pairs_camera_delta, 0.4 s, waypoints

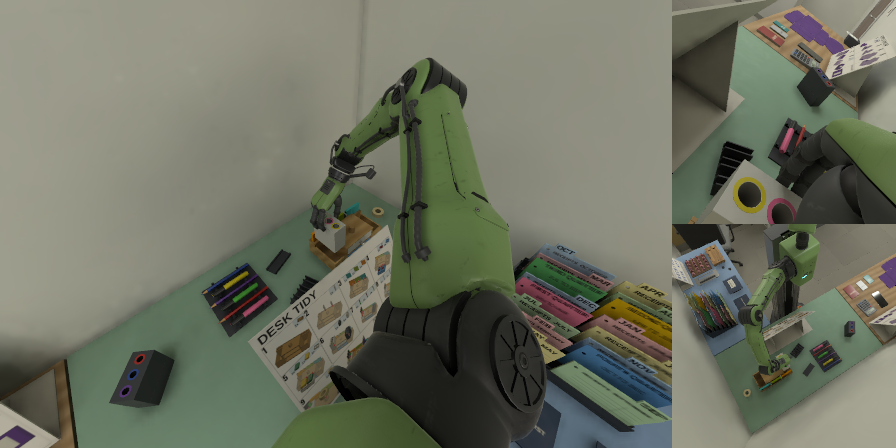R -24 -7 702, 0 69 72, -71 51 -49, 44, tips 15 17 124, 24 76 125, 6 76 126, -11 43 56. Base. Head -49 46. Camera 705, 0 -70 -72

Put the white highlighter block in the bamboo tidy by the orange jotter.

position x=+1 y=+34 z=+35 grip=-15 thumb thumb_x=+2 thumb_y=+30 thumb_z=-8 index index_x=-2 index_y=-15 index_z=-3 middle middle_x=+0 middle_y=-14 middle_z=-4 ring ring_x=+0 ring_y=+0 ring_z=+0
